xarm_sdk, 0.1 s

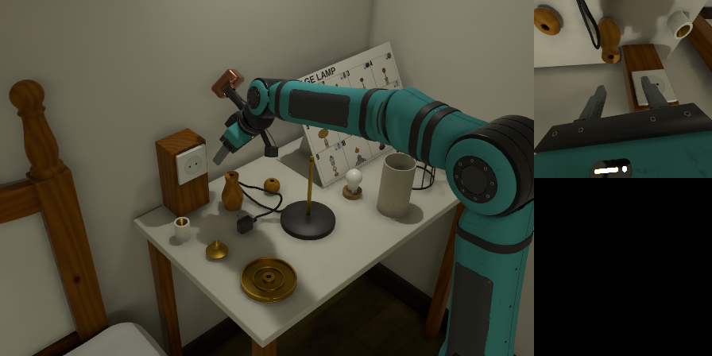R 792 -25 174, 53 15 -84, -25 97 1, 62. Camera -117 668 938, 60 -54 -59, -67 -74 1
arm.set_servo_cartesian([792.1, -24.9, 174.2, 179.0, 33.4, -166.2])
arm.set_gripper_position(478)

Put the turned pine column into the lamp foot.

arm.set_servo_cartesian([801.6, -41.1, 140.5, 179.6, 34.8, -165.5])
